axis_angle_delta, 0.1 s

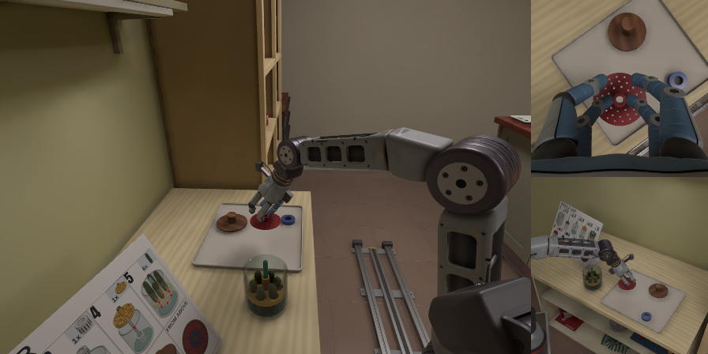R 881 12 139, 50 5 -87, 11 -99 1, 31, tips 18 -24 147, 18 23 147, -18 17 149, -18 -17 149. Base. Camera 271 539 626, 68 -60 -42, -67 -74 -3

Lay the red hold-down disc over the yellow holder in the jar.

position: -3.6 3.4 2.1; rotation: 0.02 0.11 0.99 4.0; gripper: 3.1; thumb: 0.0 0.0 0.0; index: 0.0 0.0 0.0; middle: 0.0 -0.8 -0.2; ring: 0.0 0.7 -0.2
